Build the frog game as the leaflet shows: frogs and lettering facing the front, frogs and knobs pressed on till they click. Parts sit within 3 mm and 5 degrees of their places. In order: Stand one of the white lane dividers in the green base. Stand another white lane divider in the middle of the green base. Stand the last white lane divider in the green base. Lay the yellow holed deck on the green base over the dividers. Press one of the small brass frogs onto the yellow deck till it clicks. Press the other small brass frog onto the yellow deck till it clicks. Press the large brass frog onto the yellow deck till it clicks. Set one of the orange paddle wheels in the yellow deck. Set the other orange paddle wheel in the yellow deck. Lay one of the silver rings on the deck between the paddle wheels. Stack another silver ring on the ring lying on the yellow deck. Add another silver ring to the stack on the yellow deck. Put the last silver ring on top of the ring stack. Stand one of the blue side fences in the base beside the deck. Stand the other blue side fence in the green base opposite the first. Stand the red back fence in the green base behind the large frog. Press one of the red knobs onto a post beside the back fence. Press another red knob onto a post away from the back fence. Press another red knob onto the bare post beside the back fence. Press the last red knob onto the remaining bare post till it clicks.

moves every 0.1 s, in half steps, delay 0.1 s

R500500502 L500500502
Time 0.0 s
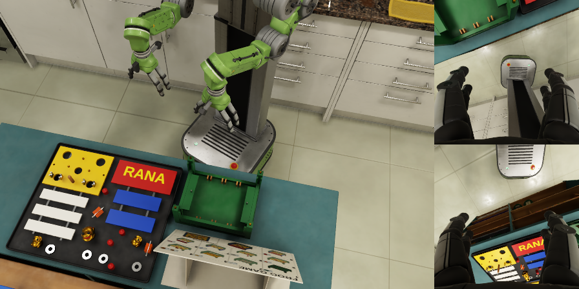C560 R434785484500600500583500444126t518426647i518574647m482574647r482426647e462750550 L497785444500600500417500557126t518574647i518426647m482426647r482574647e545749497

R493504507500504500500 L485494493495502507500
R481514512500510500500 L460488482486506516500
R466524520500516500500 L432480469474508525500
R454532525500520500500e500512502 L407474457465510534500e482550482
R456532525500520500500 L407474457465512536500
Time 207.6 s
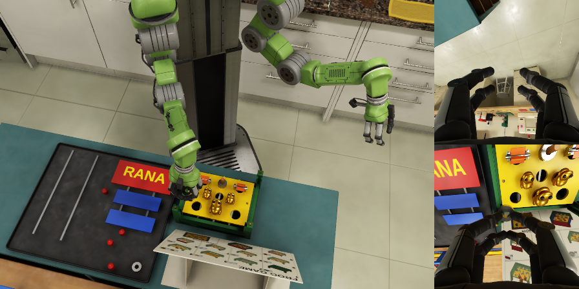C560 R477794378497599485598500482013t519486647i518515647m482506643r482494643e458766454 L633777419531590471559505580043t518530646i518471646m482470646r482529646e566763480

R609488563502442500500
R596520556502448500500e508504517
R577556544502458498500e502522520
R545566528502476498500
R517558512500490498500
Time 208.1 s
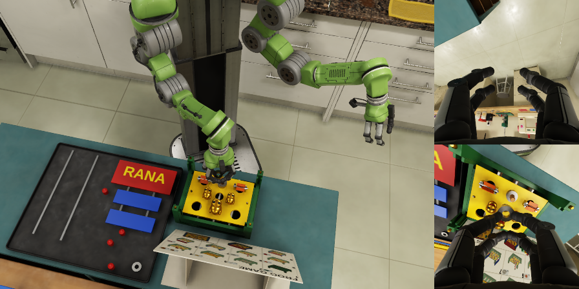C560 R502799391503599487596500526013t519486647i518515647m482506643r482494643e460768458 L633777419531590471559505580043t518530646i518471646m482470646r482529646e566763480

R502538504
R498518502t500509496i500486494m500496498r500504498
R498506502t500506498i500491497m500501501r500499501
R498504502
hold
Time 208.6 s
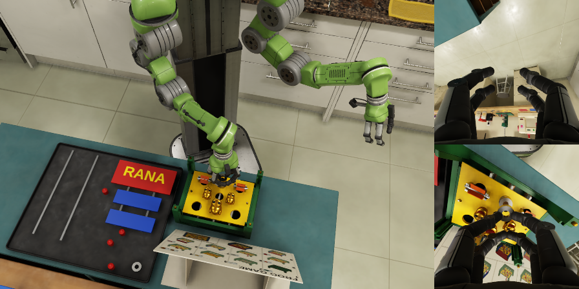C560 R503806392504599486596500529013t519486647i518515647m482507644r482493644e459772460 L633777419531590471559505580043t518530646i518471646m482470646r482529646e566763480

hold
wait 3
R496500502
hold
hold
hold
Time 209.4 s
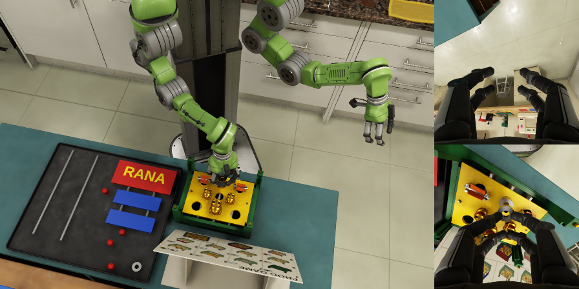C560 R503806392504599486596500529013t519486647i518515647m482507644r482493644e459772460 L633777419531590471559505580043t518530646i518471646m482470646r482529646e566763480

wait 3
R500502498510500503500
R502506498519500508500
R502510498515500507500
R500514500
R498514502
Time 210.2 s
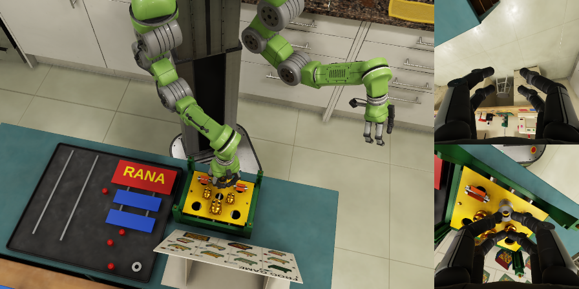C560 R504809392500600496596501529013t519486647i518515647m482507644r482493644e462770455 L633777418531591471559505580043t518530646i518471646m482470646r482529646e566763480

R496512504
R496508502
hold
hold
hold
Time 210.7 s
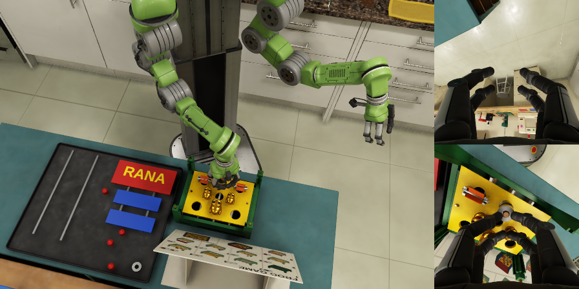C560 R503811392501600496596501529013t519486647i518515647m482507644r482493644e462771456 L633777419531590471559505580043t518530646i518471646m482470646r482529646e566763480

R498510502t500505498i500492497m500501500r500499500
R498520502t500501499i500497498m500505501r500495501
R498522502t500496499i500503499m500510502r500490502
R498516502t500495500i500505500m500511502r500489502
hold
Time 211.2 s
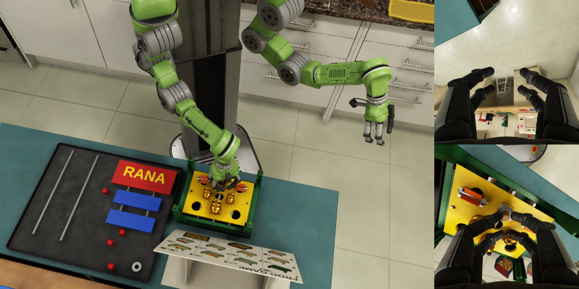C560 R503815392501600496596501529018t519483646i518516646m482515646r482485646e461773456 L633777419531590471559505580043t518530646i518471646m482470646r482529646e566763480

R500496500m500504501
R502476496498500498500
R503456490496500496500
R511438475489502491500
R520422458480502486500
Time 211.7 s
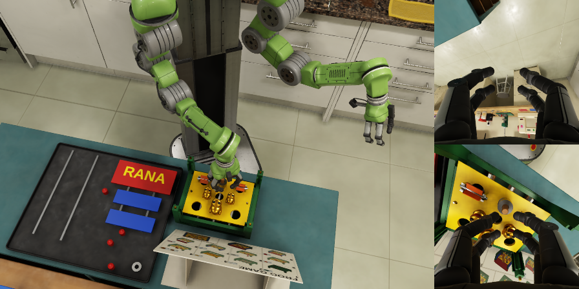C560 R505807389504600492596499528023t519481647i518519646m482519647r482481646e462771455 L633777419531590471559505580043t518530646i518471646m482470646r482529646e566763480

R525412449476502482500
R525410447476502480500
R525414447476502482500
R523422453476502484500
R516438464480502486500
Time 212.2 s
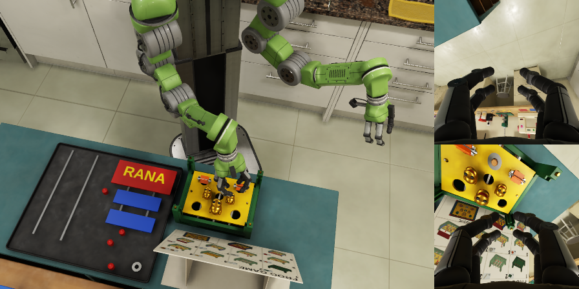C560 R512784374518594470596490528023t519481647i518519646m482519647r482481646e466768447 L633777419531590471559505580043t518530646i518471646m482470646r482529646e566763480

R509458475487502489500
R505476487
hold
hold
hold
B499497495
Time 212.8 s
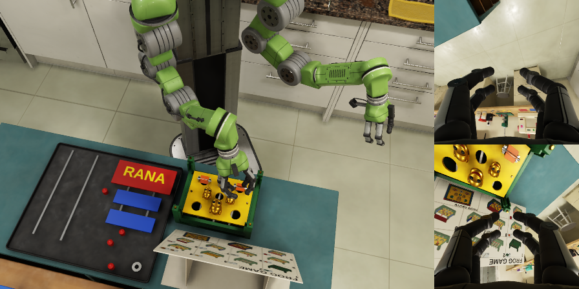C560 R514778370522591465595487527023t519481647i518519646m482519647r482481646e467767445 L633777419531590471559505580043t518530646i518471646m482470646r482529646e566763480

B496489482
B491478464
B486468449
B483462441
B483461440
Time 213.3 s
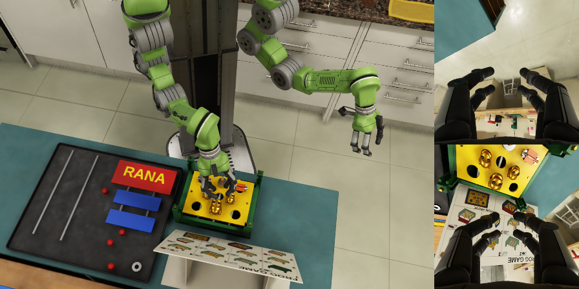C560 R488779370518591462598488516023t519481647i518519646m482519647r482481646e446768452 L612778404527591468568505573043t518530646i518471646m482470646r482529646e548763473

B486466447
B490476460
B494488479
hold
hold
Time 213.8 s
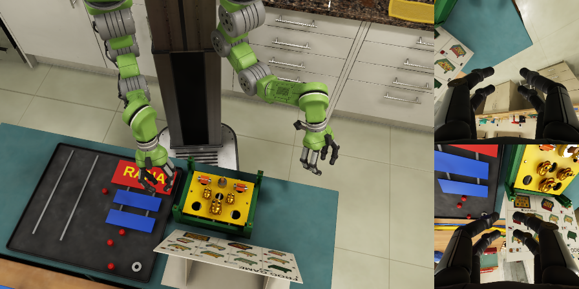C560 R453778375513591460599486502023t519481647i518519646m482519647r482481646e429767459 L580777391523590464578505562043t518530646i518471646m482470646r482529646e533763467

hold
hold
hold
hold
hold
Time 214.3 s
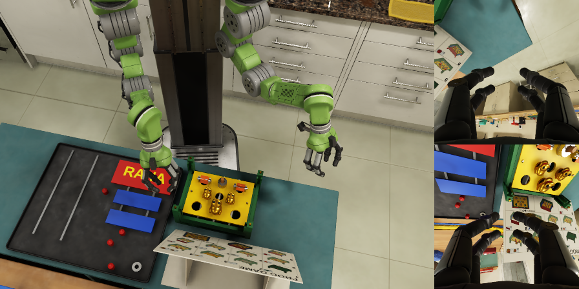C560 R455779375513591460599487502023t519481647i518519646m482519647r482481646e429767459 L581777391523590464578505562043t518530646i518471646m482470646r482529646e533763468

hold
hold
R500502498m500501500
R490514485500504502500t500494500i500506500m500506500r500494500
R478532466500508502500t500488500i500512500m500512500r500488500
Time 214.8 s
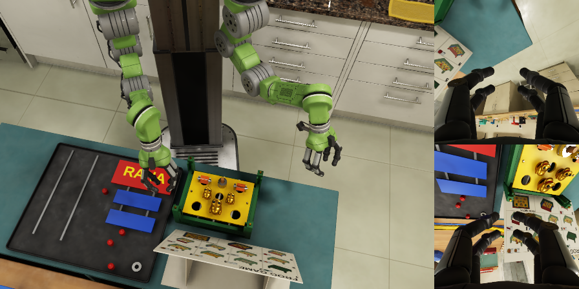C560 R455779374512591460599487502023t519480647i518520646m482520647r482481646e429768459 L582777391523591464578505562043t518530646i518471646m482470646r482529646e533763468

R468552443500512504500t500487500i500514500m500513500r500486500
R462566427498514504500t500491500i500510500m500510500
R460574420499516506500
R459576418499516506500
R457576416499516506500
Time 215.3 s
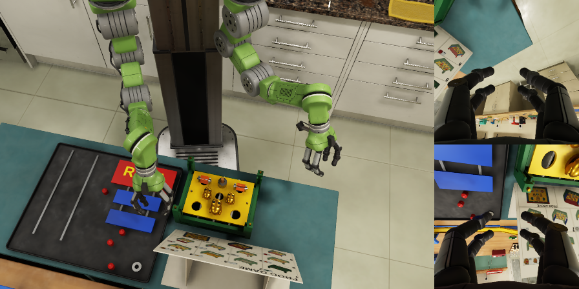C560 R445796356503592460599492489051t519467647i518534647m482533647r482466646e429772448 L581777391523590464578505562043t518530646i518471646m482470646r482529646e533763468

R457578416499518506500
R457578416499518506500
R457576416499516506500
R460572420497516506500
R464568427497516506500
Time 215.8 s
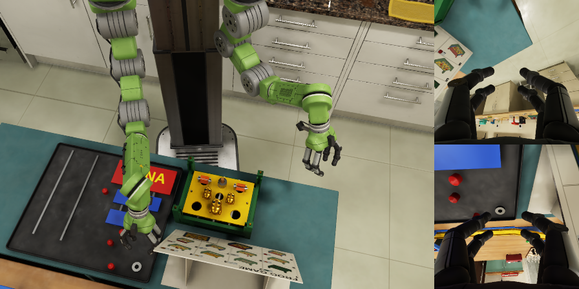C560 R434817333492592462597498474051t519466647i518534647m482534647r482466646e428769432 L581777391523590464578505562043t518530646i518471646m482470646r482529646e533763468

R472556447496512504500
R482542466498506502500
R490526485
R496510498
R498504504
